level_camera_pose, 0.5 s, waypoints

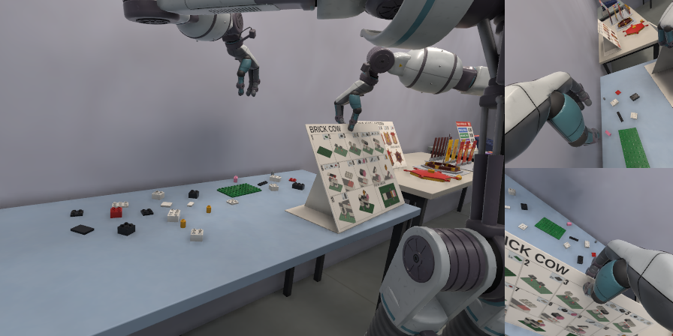R 368 96 1150, 15 98 -16, -64 22 74, 0, tips 23 51 151, 30 68 153, 6 70 153. L -22 -1 1228, 2 100 0, -50 1 -87, 57, tips 21 -19 153, 30 -96 155, 6 -96 154. Base. Camera 394, 2 24 97, 100 -9 0
R592524538515598484436522574000t500500500i500500500m500500500 L495500557502600500450501413057t500500500i500500500m500500500 B500500500

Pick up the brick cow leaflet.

R592524538514598484436522574004t500496500i500505500m500504500 Lt501501500
